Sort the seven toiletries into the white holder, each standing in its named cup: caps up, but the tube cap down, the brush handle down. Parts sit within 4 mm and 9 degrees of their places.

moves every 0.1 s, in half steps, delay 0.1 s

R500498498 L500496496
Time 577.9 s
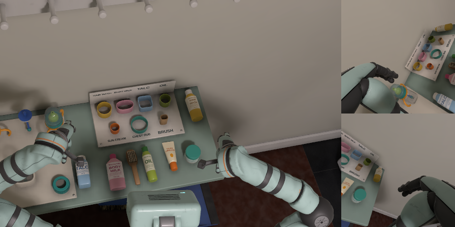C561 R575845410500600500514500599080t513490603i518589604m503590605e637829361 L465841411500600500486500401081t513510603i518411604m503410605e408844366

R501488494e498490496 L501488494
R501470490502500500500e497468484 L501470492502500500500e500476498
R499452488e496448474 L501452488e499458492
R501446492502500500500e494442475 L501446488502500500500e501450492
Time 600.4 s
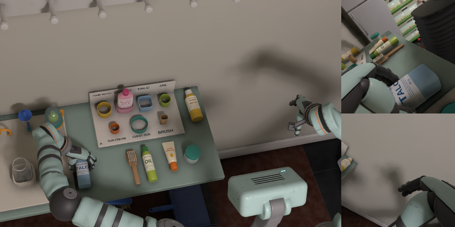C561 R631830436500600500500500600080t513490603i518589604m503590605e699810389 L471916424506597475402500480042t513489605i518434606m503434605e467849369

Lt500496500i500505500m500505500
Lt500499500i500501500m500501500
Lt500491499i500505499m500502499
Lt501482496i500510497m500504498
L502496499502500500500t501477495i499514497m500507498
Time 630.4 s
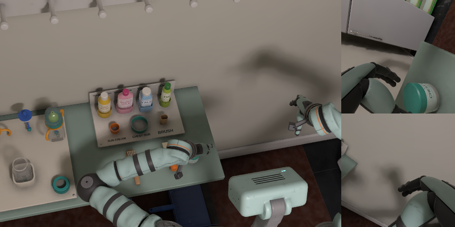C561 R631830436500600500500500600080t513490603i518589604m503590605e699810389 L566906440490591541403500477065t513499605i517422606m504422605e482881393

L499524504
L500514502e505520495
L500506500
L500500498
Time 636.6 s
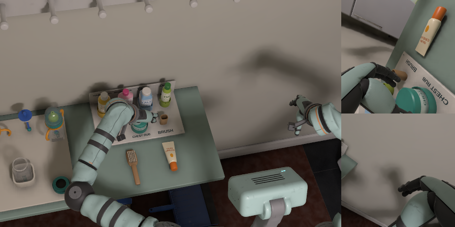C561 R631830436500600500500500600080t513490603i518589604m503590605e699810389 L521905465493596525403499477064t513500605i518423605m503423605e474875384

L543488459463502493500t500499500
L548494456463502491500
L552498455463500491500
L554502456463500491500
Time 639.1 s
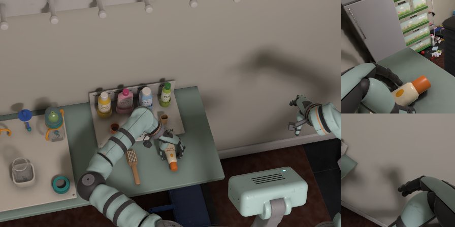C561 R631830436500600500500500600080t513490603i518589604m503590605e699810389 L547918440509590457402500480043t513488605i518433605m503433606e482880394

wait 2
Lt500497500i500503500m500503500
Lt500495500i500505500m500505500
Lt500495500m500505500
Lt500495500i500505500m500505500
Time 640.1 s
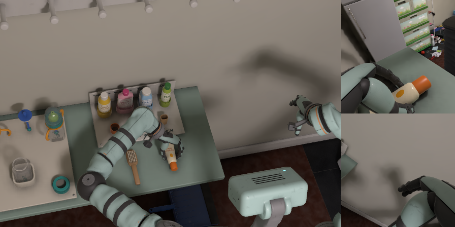C561 R631830436500600500500500600080t513490603i518589604m503590605e699810389 L548918440509590457402500480030t513483605i518441605m503441606e482880394

Lt500493499i500502500m500503499
Lt501487498i500505499m500505499
L500494498502500500500t501483497i500508498m500505499
L501486496510500502500t501485497m500506498
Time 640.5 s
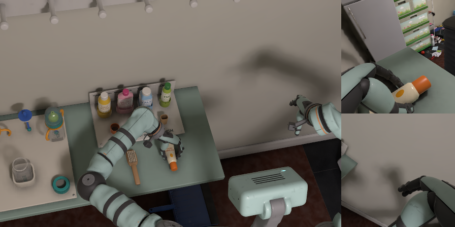C561 R631830436500600500500500600080t513490603i518589604m503590605e699810389 L548918440509590458402500480027t513481604i518442606m503441606e482880394

L499476496517500504500i499509498m500507498
L492472498526500504500
L487472501532500506500
L481472503535500509500
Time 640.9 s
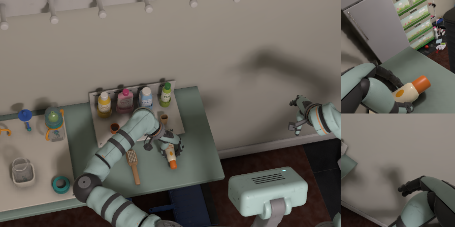C561 R631830436500600500500500600080t513490603i518589604m503590605e699810389 L546914440506596472402500480026t513481605i517443605m503442605e479878392

L474472506535500509500
L469474509535500507500
L464476512535500507500
L460478513535500509500
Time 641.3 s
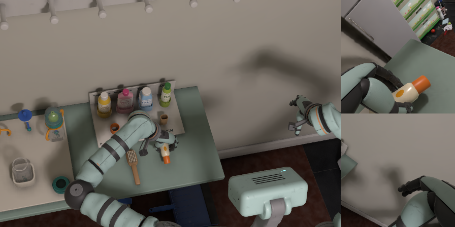C561 R631830436500600500500500600080t513490603i518589604m503590605e699810389 L540909443500600499402500479026t513481605i517443605m503442605e474874385

L457478514535500509500
L455480516535498507500
L455480516535498507500
L452482517535500509500
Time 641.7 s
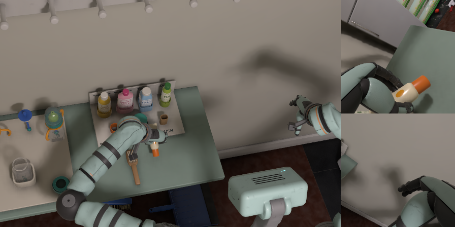C561 R631830436500600500500500600080t513490603i518589604m503590605e699810389 L530905448494597525402500478026t513481605i517443605m503442605e469871376

L450482518535500509500
L450484518535500509500
L450486518535498509500
L452488517535498507500t500486496
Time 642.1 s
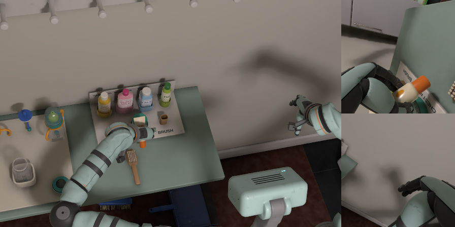C561 R631830436500600500500500600080t513490603i518589604m503590605e699810389 L519902453488586550402499478026t513481605i517443605m503442605e466869366

L452488517535500507500
L454490517535500509500
L457492516535498509500
L459492515537498509500
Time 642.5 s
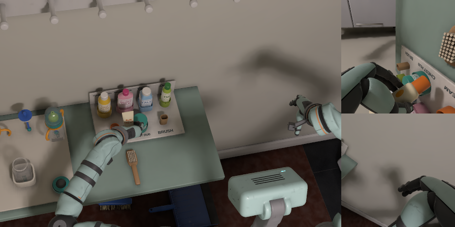C561 R631830436500600500500500600080t513490603i518589604m503590605e699810389 L507899459484567573402500478026t513481604i517443605m503442606e465877356

L464494514537498509500
L468498511535500509500e518570478
L473500510533500508500
L478500507529498507500
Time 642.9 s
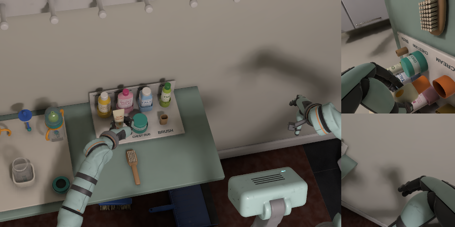C561 R631830436500600500500500600080t513490603i518589604m503590605e699810389 L499898462480544587403500478026t513481604i517443605m503442606e468891351

L483500504521498505500
L491498502512498503500
hold
L502496499502500500500
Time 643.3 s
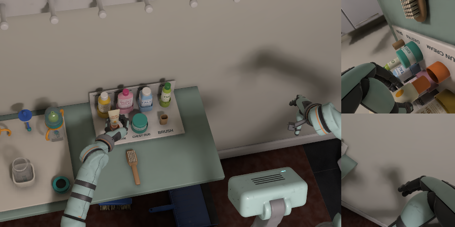C561 R631830436500600500500500600080t513490603i518589604m503590605e699810389 L496899463478534591403500476026t513480604i517443605m503442606e470896349

hold
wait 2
L503496497t499487497
L505500497
L506510500500500502500
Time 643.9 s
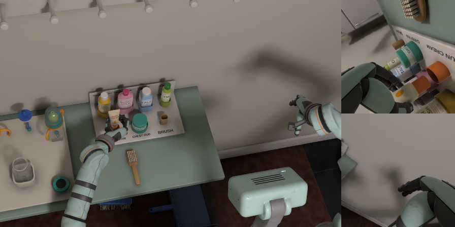C561 R631830436500600500500500600080t513490603i518589604m503590605e699810389 L496899463478534591403500477026t513481604i517443605m503442606e470896349

L504518501
L502522499
L502524499
L500524498
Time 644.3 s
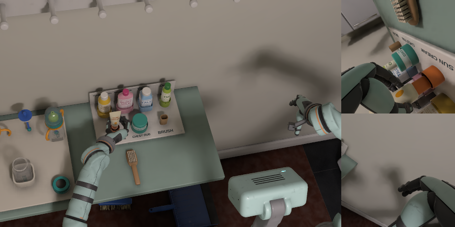C561 R631830436500600500500500600080t513490603i518589604m503590605e699810389 L497903464478534591403499477026t512481604i517443605m503442606e471899349

L500518498
L503508497
L503502497
hold
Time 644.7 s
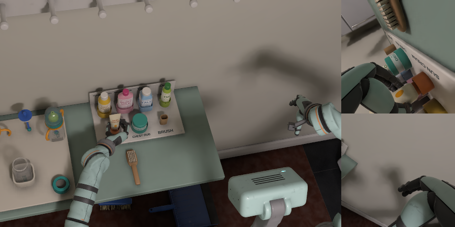C561 R631830436500600500500500600080t513490603i518589604m503590605e699810389 L497907463478534591403499477026t512481604i517443605m503442606e473901348

hold
hold
L500498498t500493499i500504499m500503499
Lt501500500i500501500m500501500
L502498499t500501500i500499500m500499500
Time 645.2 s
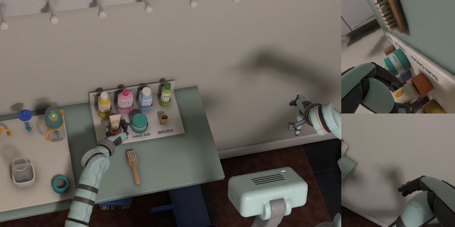C561 R631830436500600500500500600080t513490603i518589604m503590605e699810389 L497908463478534591403499477026t512481604i517443605m503442606e473901348

Lt500501500i500498500m500498500
Lt500501500i500497500m500497500
L501494496498500501500t500502500i500497500m500497500
L504488483490500500500t501507500i500492500m500492500
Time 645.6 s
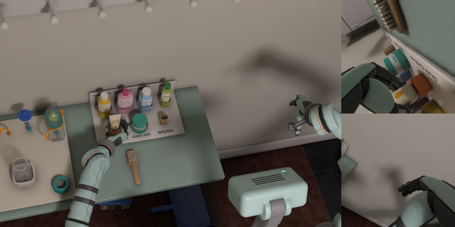C561 R631830436500600500500500600080t513490603i518589604m503590605e699810389 L497908463478535591403498477032t512484605i517440606m503439606e473901348

L510482469484500496500t501506500
L513480466477498494500t501503500m501495500
L513480466469498492500m501499499
L514484468465500491500
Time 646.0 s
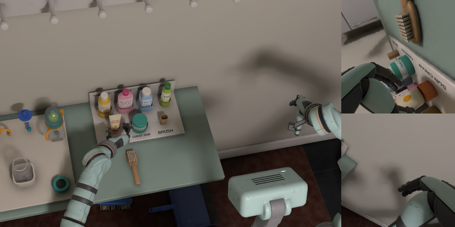C561 R631830436500600500500500600080t513490603i518589604m503590605e699810389 L499906457478548585403498476044t513489605i517433605m503432606e469894346

L516488471466500489500
L517488471467500490500
L519488472467500492500
L519490472465500491500
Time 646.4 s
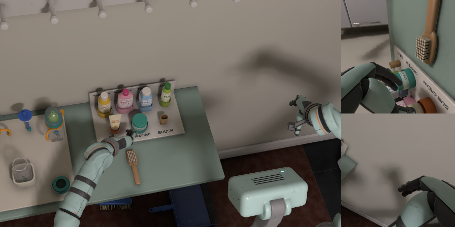C561 R631830436500600500500500600080t513490603i518589604m503590605e699810389 L502904451482569570403499476043t513488605i517433605m504433605e464880347

L519492474465500491500
L518494476467500492500
L518494478468500490500
L520494478466500489500
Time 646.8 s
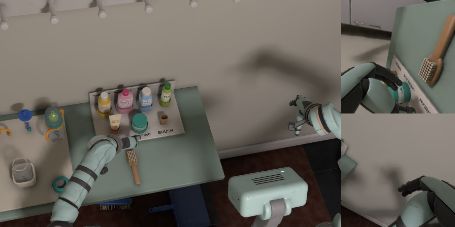C561 R631830436500600500500500600080t513490603i518589604m503590605e699810389 L507904444488588547403500476043t513488605i517433605m504433605e463865353

L517496480465500491500
L517496482467500492500
L515496483467500492500
L512496484465500491500
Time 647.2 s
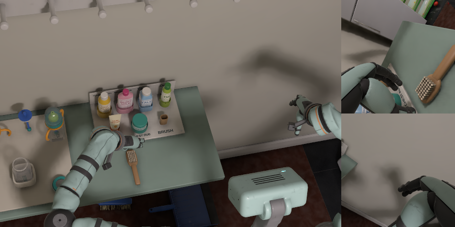C561 R631830436500600500500500600080t513490603i518589604m503590605e699810389 L510904440493596525403500475043t513488605i517433605m504433605e464860357

L511496488467500492500
L510498492473500493500
L508498494481500495500
L506496493490500498500
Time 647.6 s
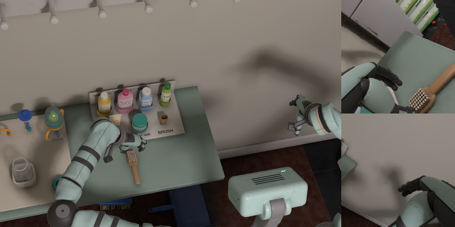C561 R631830436500600500500500600080t513490603i518589604m503590605e699810389 L512905438499600501403500475043t513488605i517433605m504433605e465861365

hold
hold
hold
L500512498t500498500i500502500m500502500
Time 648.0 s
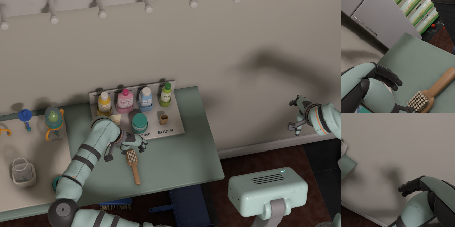C561 R631830436500600500500500600080t513490603i518589604m503590605e699810389 L513904437500600500403500475043t513488605i517433605m504433605e465861366

L500528498t500495500i500503500m500501500
L500538498t500498500i500502500m500502500
L502540499t500495500i500503500
L502534499t500501500i501500500
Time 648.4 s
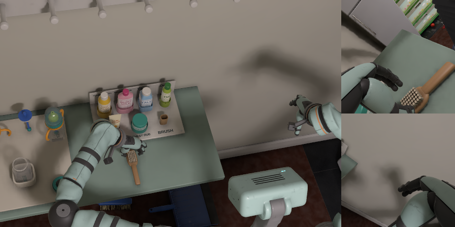C561 R631830436500600500500500600080t513490603i518589604m503590605e699810389 L513913437500600500403500475038t513485605i517435606m504435605e465866366

L501524496
L501514496i500499500
L502506499
hold
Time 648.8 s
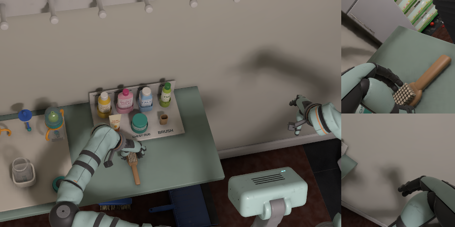C561 R631830436500600500500500600080t513490603i518589604m503590605e699810389 L513917437500600500403500475038t513486605i518435606m504435605e465868366

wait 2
Lt500495500i500505500m500504500
hold
Lt500495500i500505500m500504500
Lt500495500i500506500m500504500
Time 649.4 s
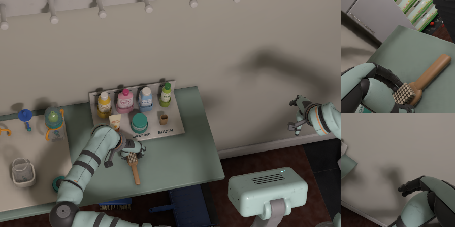C561 R631830436500600500500500600080t513490603i518589604m503590605e699810389 L513917437500600500403500475031t513483605i517439606m504438605e466869366

Lt500496500i500506500m500504500
Lt500496500i500506500m500504500
Lt500495500i500506500m500504500
Lt500500499i500501500m500504501
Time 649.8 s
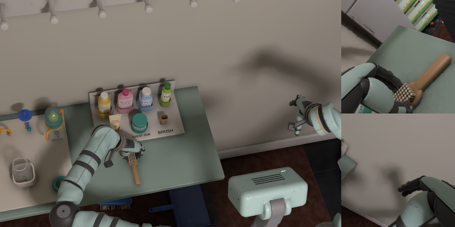C561 R631830436500600500500500600080t513490603i518589604m503590605e699810389 L513917437500600500403500475023t513479605i517444606m504442605e466869366

Lm500504500
Lt500498499i500504499m499500500
Lt500491498i500508498m500500499
Lt501484497i500511497m500502499
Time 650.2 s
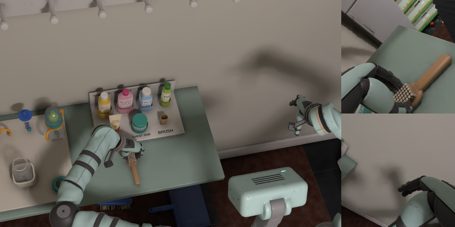C561 R631830436500600500500500600080t513490603i518589604m503590605e699810389 L513917437500600500403500475022t513480604i518445606m504445606e466869366

Lt502481495i500512496m500505498
Li499512496
L501492496504500501500
L501480496512500503500
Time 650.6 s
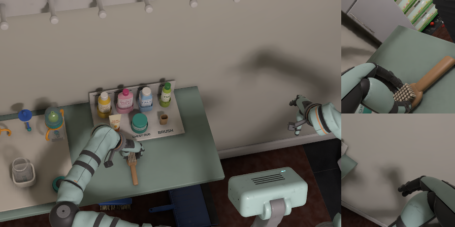C561 R631830436500600500500500600080t513490603i518589604m503590605e699810389 L513917437500600500403500475019t512477604i518446606m503445605e466869366

L505466497521498505500
L508452500531496510500
L515444506534496513500
L520444511536496513500
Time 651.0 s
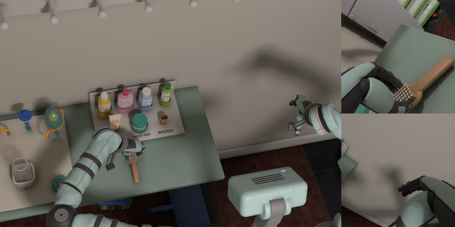C561 R631830436500600500500500600080t513490603i518589604m503590605e699810389 L513911438495599515404499474019t512477604i517446606m503445605e464863361

L523450516534494513500
L526454521534494513500
L527458523535494515500
L529460526535494515500
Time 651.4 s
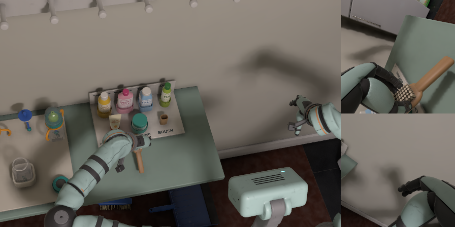C561 R631830436500600500500500600080t513490603i518589604m503590605e699810389 L518899444482589543405496469019t512477604i517446606m503445605e464854359

L531464526534498513500
L532466529534500513500
L533470531536500513500
L533472533538502514500
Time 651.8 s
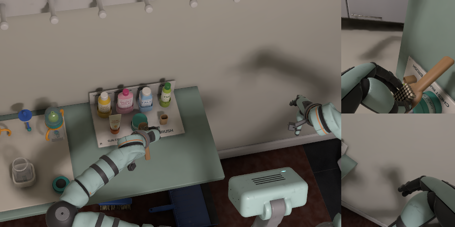C561 R631830436500600500500500600080t513490603i518589604m503590605e699810389 L524892450474575561406495466019t512477604i517446606m503445605e465857363

L533474533536506511500
L532476531537508509500
L532480529537508509500
L530482530537508509500
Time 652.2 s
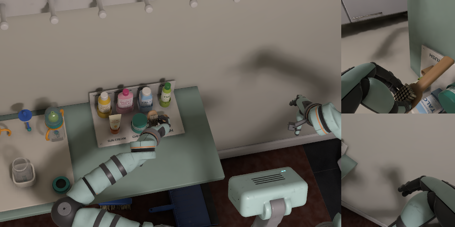C561 R631830436500600500500500600080t513490603i518589604m503590605e699810389 L532886459471550582405496469019t512477604i517446606m503445605e468873371

L528486530537508507500
L525490525535508507500
L523492522537508507500
L519494521537506507500
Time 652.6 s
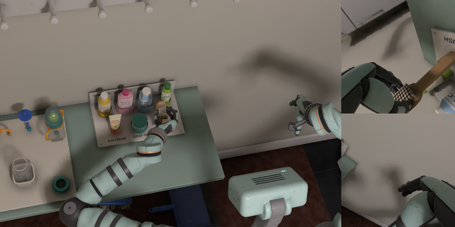C561 R631830436500600500500500600080t513490603i518589604m503590605e699810389 L537883466474528592404498473019t512477604i517446606m503445605e471884374

L516498516533504506500
L514500512527502507500
L511500507517502504500
hold
